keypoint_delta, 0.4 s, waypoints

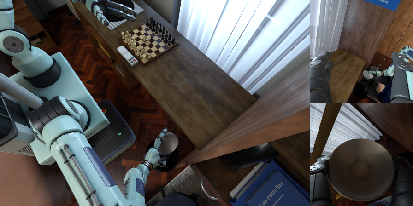R 56 951 167, 54 51 67, 6 77 -63, 146, tips 0 -87 177, 15 82 179, -15 81 179. L -162 506 645, 80 7 -59, -52 -42 -75, 152, tips 0 92 177, 15 -91 178, -15 -91 178. Camera 1628, -1 91 41, 100 1 0

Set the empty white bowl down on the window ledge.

R482415495459560500556452476t500521506i500478505m500473505 L500500500
